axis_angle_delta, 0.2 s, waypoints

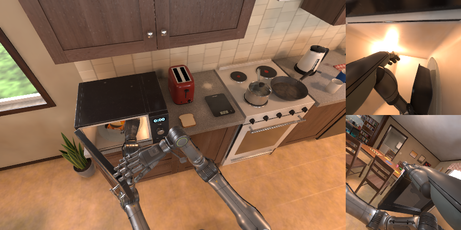R 478 262 1127, -11 46 -88, -23 85 47, 35, tips 66 124 88, 32 171 115, 5 183 121, -21 173 116, -47 144 104. L 888 299 1040, 85 37 -37, -52 61 -59, 114, tips 18 35 134, 25 -145 134, 5 -146 134, -15 -146 131, -34 -142 107. Camera 118 207 1952, 62 -16 -77, -25 -97 0

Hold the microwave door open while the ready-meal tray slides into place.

right position: 0.0 0.0 -0.2; rotation: -0.97 -0.25 -0.03 0.8; gripper: 3.3; thumb: 0.0 0.0 0.0; index: 0.0 -0.3 0.3; middle: 0.0 -0.2 0.3; ring: 0.0 0.0 0.0; little: -0.1 0.3 -0.4
left position: 1.3 0.1 0.0; rotation: 0.26 -0.63 -0.73 1.8; thumb: -0.1 0.0 0.0; index: 0.0 0.0 0.0; middle: 0.0 0.0 0.0; ring: 0.0 0.0 0.0; little: 0.0 -0.1 -0.1
